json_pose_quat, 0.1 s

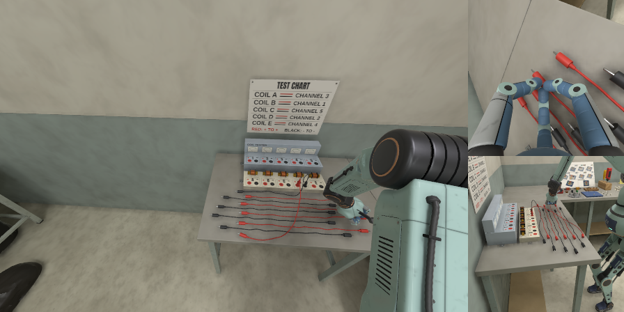R 433 -310 33, 1 -67 -74, -1 74 -67, 4, tips 0 -16 147, 5 1 142, -9 0 143. Base. Camera 57 215 691, 75 5 -66, 6 -100 0
{"arm": {"position": [0.433, -0.310, 0.033], "rotation": [0.002, -0.007, 0.932, -0.361], "gripper": 0.004, "thumb": [0.000, -0.016, 0.147], "index": [0.005, 0.001, 0.142], "middle": [-0.009, 0.000, 0.143]}, "base": [0.000, 0.000, 0.000]}

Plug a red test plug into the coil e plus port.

{"arm": {"position": [0.434, -0.309, 0.073], "rotation": [0.001, -0.007, 0.934, -0.357], "thumb": [0.000, -0.015, 0.146], "index": [-0.010, -0.003, 0.132], "middle": [0.004, -0.001, 0.136]}}
